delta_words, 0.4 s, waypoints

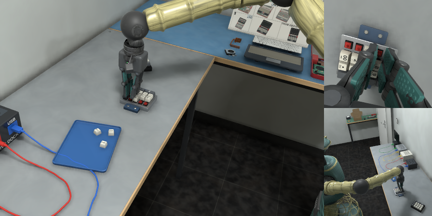R -42 616 918, 0 100 0, -92 0 38, 13. Camera 670, 6 60 80, 100 -10 0

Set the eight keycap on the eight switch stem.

R down 4 tipaway 0 close 3
